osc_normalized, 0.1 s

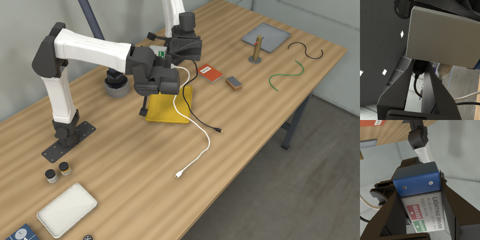R 243 -12 216, -48 83 -28, -87 -49 5, 55. L 270 33 280, 51 -81 27, 11 -25 -96, 19. Camera 793 -588 865, -41 53 -74, 79 62 0

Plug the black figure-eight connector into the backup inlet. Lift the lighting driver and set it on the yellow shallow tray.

[0.000, 0.000, 0.000, 0.000, 0.000, 0.000, -0.19, -0.005, -0.003, 0.000, 0.000, 0.000, 0.000, 0.76]
